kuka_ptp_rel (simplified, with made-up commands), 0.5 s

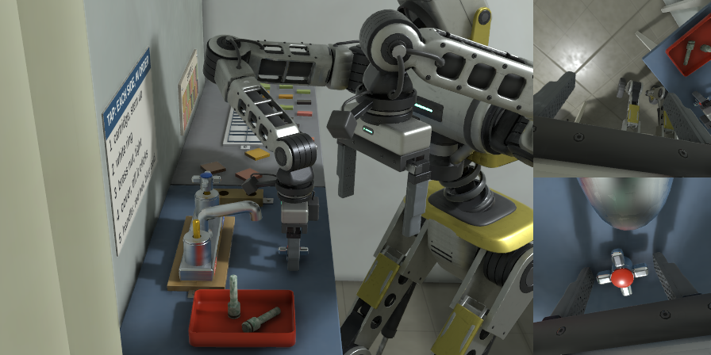R joints 99 25 -112 117 -91 70 -55, 344 -63 18, 0 0 -100, -58 -82 0, 74. L joints 127 43 -104 73 113 -109 30, 477 292 316, 0 0 -100, 0 -100 0, 110. Torso joints 335. Base. Camera 1023 858 728, -50 -75 -43, -83 56 0

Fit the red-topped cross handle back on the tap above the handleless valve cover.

R: PTP_REL {A1 1.19, A2 0.42, A3 1.15, A4 0.51, A5 1.58, A6 1.09, A7 -0.30}
R: GRIP(46.8)
L: PTP_REL {A1 0.03, A2 0.04, A3 0.00, A4 0.07, A5 0.01, A6 0.00, A7 0.03}
